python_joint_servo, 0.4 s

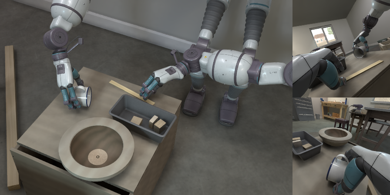R joints 17 60 -5 87 106 -38 -37, 524 -535 395, -10 37 -93, 97 23 -1, 88, tips 21 4 153, 30 112 155, 6 112 155. L joints 66 14 -108 97 -55 -66 110, 404 -273 386, 43 -45 -79, -75 31 -58, 24, tips 22 -36 153, 30 -80 154, 6 -80 155. Torso joints 241. Camera 1464 14 1483, -68 -18 -71, -31 95 5
right.servo_j([0.292, 1.049, -0.081, 1.510, 1.843, -0.666, -0.638])
right.gripper.move(0.088)
right.move_thumb(0.021, 0.004, 0.153)
right.move_index(0.030, 0.112, 0.155)
right.move_middle(0.006, 0.112, 0.155)
left.servo_j([1.145, 0.243, -1.883, 1.699, -0.969, -1.157, 1.919])
left.gripper.move(0.024)
left.move_thumb(0.022, -0.036, 0.153)
left.move_index(0.030, -0.080, 0.154)
left.move_middle(0.006, -0.080, 0.155)
torso.move(0.241)

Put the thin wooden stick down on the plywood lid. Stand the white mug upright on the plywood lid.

right.servo_j([0.226, 1.177, -0.185, 1.691, 1.324, -0.396, -0.191])
right.gripper.move(0.087)
left.servo_j([1.173, 0.264, -1.866, 1.829, -0.906, -1.201, 1.818])
left.move_middle(0.006, -0.081, 0.155)
